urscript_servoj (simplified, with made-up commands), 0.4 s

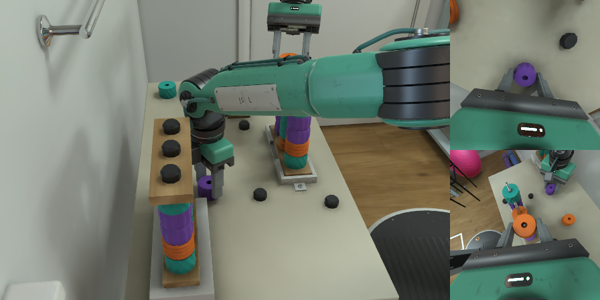R joints 96 39 -93 112 -76 44 -14, 547 3 204, 10 70 -71, 99 -14 0, 47. L joints 98 26 -120 73 106 -68 78, 712 200 27, 0 0 -100, -60 80 0, 47. Torso joints 528. Base. Camera 645 881 616, 4 -80 -59, -100 -4 -2
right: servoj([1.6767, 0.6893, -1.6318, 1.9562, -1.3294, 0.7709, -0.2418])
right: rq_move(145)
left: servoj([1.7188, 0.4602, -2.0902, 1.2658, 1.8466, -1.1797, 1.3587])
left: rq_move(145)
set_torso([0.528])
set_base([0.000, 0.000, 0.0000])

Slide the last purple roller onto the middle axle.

right: servoj([1.6332, 0.6880, -1.6561, 1.9567, -1.3759, 0.7350, -0.2471])
right: rq_move(168)
left: servoj([1.7547, 0.4718, -2.0767, 1.3056, 1.8512, -1.2107, 1.4002])
left: rq_move(167)
set_base([0.000, 0.000, -0.0001])
